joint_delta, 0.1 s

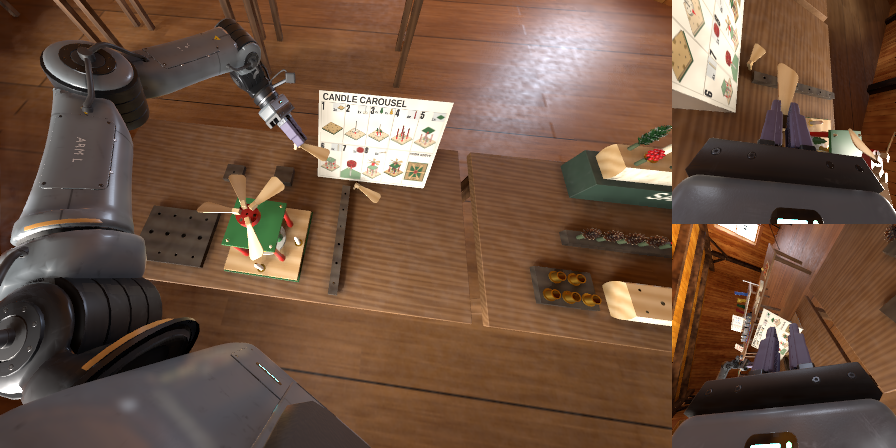R joints 108 93 -113 96 -18 35 -45, 560 -468 382, 73 62 -30, 12 -55 -82, 17. L joints 100 54 -124 60 -63 67 -138, 538 394 238, -4 -76 -65, -86 -30 40, 11. Torso joints 426. Base. Head 35 69. Camera 206 32 773, 30 21 -93, 57 -82 0

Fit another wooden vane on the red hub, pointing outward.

R500501500501499500499500 L542616545628480427505489 B500500500 E500500
